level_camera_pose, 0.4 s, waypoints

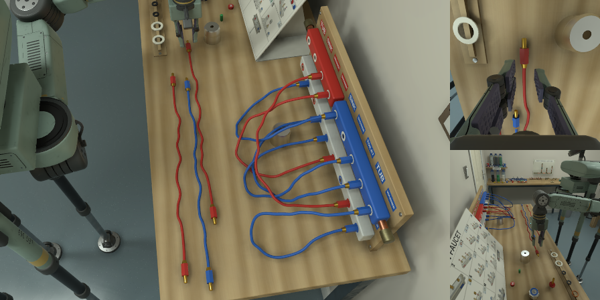R -106 866 903, -1 100 8, 99 0 15, 26. Base. Camera 935, 0 86 52, 100 0 0
R474717476499600508599500515026 B500500500

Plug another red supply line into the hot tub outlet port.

R473729477499600508599500516026
